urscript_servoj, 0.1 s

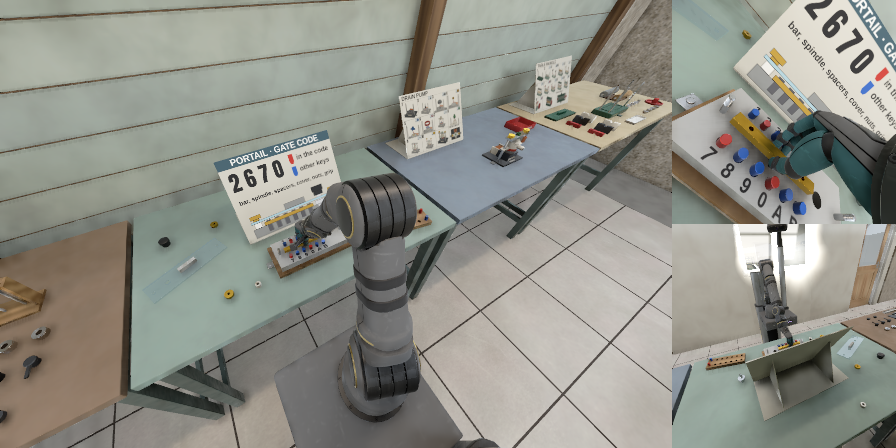R joints 20 21 12 123 -49 -3 40, 501 -34 54, 2 1 -100, 100 0 2, 9, tips 13 29 104, 21 50 106, 5 50 105. Torso joints 517. Base. Camera 9 120 688, 59 -33 -74, -49 -87 0
servoj([0.3495, 0.3693, 0.2177, 2.1523, -0.8491, -0.0491, 0.6958])
rq_move(227)
set_thumb([0.013, 0.029, 0.104])
set_index([0.021, 0.050, 0.106])
set_middle([0.005, 0.050, 0.105])
set_torso([0.517])
set_base([0.000, 0.000, 0.0000])

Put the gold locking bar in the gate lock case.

servoj([0.3027, 0.3820, 0.1680, 2.1477, -0.8311, -0.0659, 0.6864])
rq_move(255)
set_thumb([0.014, 0.045, 0.098])
set_index([0.019, 0.041, 0.103])
set_middle([0.005, 0.041, 0.101])
set_base([0.000, 0.000, -0.0002])
